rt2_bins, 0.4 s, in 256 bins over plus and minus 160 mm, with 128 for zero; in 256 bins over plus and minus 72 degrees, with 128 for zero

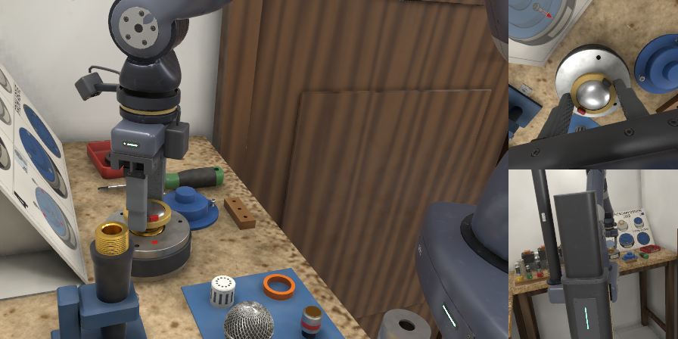R 518 -41 74, 0 -1 -100, -10 -100 1, 57. Camera 401 496 392, -1 -91 -42, -99 -3 11

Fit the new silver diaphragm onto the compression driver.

0 128 130 125 128 128 127 128
